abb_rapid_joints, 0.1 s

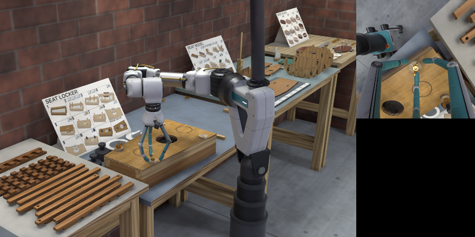R joints 92 46 -77 121 -87 100 -65, 402 -115 128, 0 0 -100, 76 -64 0, 45, tips 0 -29 200, 25 15 199, -22 17 199. Torso joints 282. Base. Camera 995 1454 971, -38 -85 -37, -91 40 1
MoveAbsJ [91.8,46.1,-77.4,120.7,-87.4,99.9,-65.4], vmax, fine, tool0;
g_MoveTo 45.0;
Set_thumb [0.0,-29.4,199.6];
Set_index [25.3,14.7,199.1];
Set_middle [-22.4,17.0,198.9];
Set_torso [282.0];
Set_base [0.0,0.0,0.0];

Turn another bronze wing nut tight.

MoveAbsJ [92.3,44.8,-78.1,120.3,-87.3,99.6,-33.2], vmax, fine, tool0;
g_MoveTo 46.5;
Set_thumb [0.0,-29.2,199.1];
Set_index [25.2,14.0,199.0];
Set_middle [-27.0,13.5,199.9];
